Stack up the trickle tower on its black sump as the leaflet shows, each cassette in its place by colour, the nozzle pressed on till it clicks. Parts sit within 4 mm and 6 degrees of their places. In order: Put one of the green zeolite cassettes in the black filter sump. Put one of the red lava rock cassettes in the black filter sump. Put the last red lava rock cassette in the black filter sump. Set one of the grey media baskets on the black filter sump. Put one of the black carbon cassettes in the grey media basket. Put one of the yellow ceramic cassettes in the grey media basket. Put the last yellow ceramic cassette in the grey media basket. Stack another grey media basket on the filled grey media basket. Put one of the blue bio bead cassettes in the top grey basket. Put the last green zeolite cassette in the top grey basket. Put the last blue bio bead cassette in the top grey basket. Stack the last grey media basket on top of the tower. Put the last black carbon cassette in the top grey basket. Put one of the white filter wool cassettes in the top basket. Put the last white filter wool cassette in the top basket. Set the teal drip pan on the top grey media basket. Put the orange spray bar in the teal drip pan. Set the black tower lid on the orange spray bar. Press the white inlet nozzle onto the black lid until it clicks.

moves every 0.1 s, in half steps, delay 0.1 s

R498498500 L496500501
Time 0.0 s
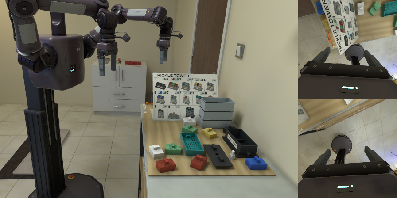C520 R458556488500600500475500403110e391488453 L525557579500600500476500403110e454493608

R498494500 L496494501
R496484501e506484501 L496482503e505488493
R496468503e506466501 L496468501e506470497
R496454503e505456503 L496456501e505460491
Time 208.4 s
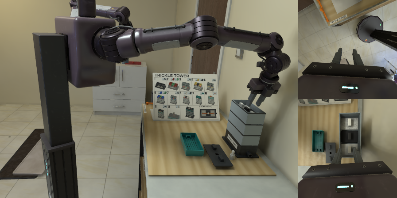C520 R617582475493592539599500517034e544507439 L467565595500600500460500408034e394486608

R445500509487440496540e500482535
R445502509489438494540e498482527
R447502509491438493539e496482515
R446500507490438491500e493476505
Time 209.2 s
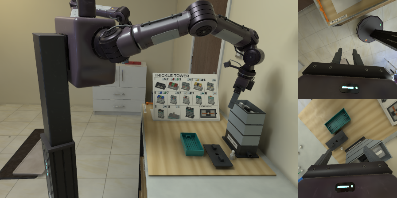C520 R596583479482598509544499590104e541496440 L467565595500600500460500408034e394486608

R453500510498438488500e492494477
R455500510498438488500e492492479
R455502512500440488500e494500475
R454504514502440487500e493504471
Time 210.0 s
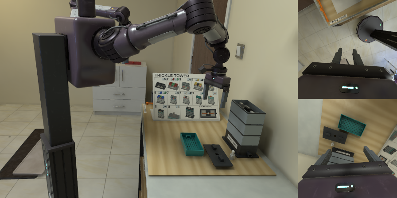C520 R577586484499600499450500587104e537495426 L467565595500600500460500408034e394486608

R460516513509444492500e495522470
R462520513509446494500e495526470
R466520512509448494500e498532474
R467522512509448494500e498534474
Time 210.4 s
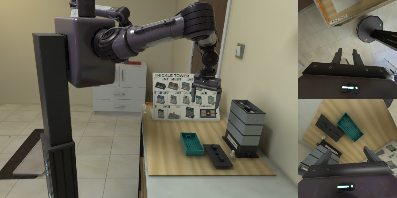C520 R568589488504600506418500557104e535500418 L467565595500600500460500408034e394486608

R471526509510450496500e499536480
R473528509510450498500e499538484
R475532508510450498500e497530482
R479540506510454498500e498528486
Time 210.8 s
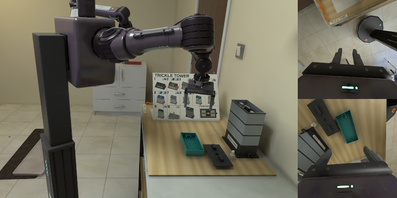C520 R562595490503599515402500521104e534508413 L467565595500600500460500408034e394486608

R483566505506470499500e506530499
R488592502e515532516
R492596501e518536521
R496584501e516530520
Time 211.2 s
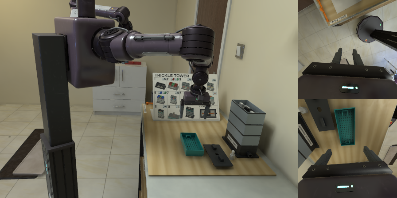C520 R558610491500598519400500497104e535515412 L467565595500600500460500408034e394486608

R498560500502500500500e511518516
R498536498e506516511
R498516498e503510508
Re503502504
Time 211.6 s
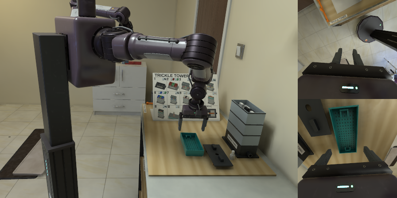C520 R558625491499598520400500497104e538520415 L467565595500600500460500408034e394486608

hold
hold
hold
hold
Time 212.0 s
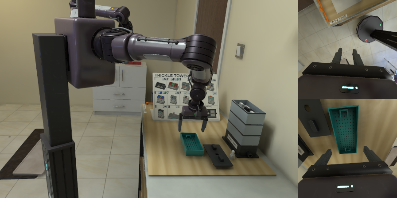C520 R558625491500598520400500497104e538521415 L467565595500600500460500408034e394486608

R500498498
R502498498
hold
hold
hold
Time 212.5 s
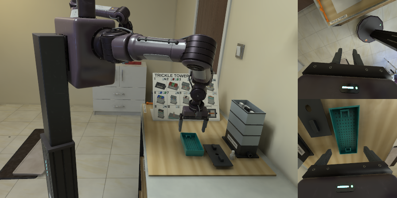C520 R559625491500598520400500497104e538521415 L467565595500600500460500408034e394486608

R498522500
R496546501500502500500e509524517 Le504498501
R496554499e510530521
R500550498
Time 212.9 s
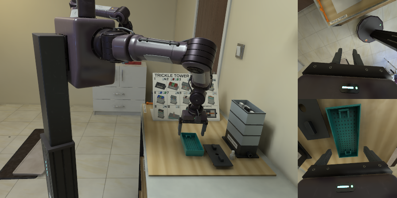C520 R558632491500598520400500498104e538523417 L467565595500600500460500408034e394486608

R500538500
R498522498
R496508499
hold
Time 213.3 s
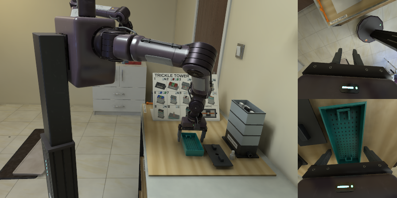C520 R559640491500598520400500498104e540527420 L467565595500600500460500408034e394486608

hold
hold
R500498500500500500460
R500498500500500500460
R498498500500500500460
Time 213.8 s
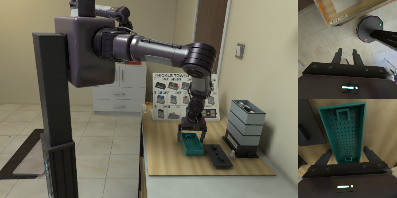C520 R558640491500598520400500498104e540527420 L467565595500600500460500408034e394486608

R498500498500500500460
R498500498500500500460
R498500498500500500490
R498496498500500500490
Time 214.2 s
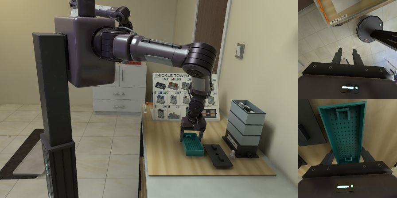C520 R559640491500598520400500498080e540527420 L467565595500600500460500408034e394486608

R498476498500500500490
R498450500
R498424500
R498406498
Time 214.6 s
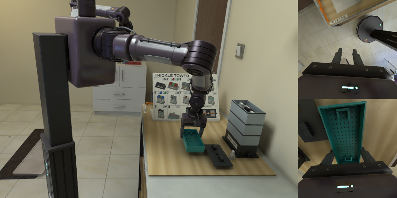C520 R558632491499598520400500498080e539525418 L467565595500600500460500408034e394486608

R502394500
R506390501
R520394501
R537404502500498500500e501468506
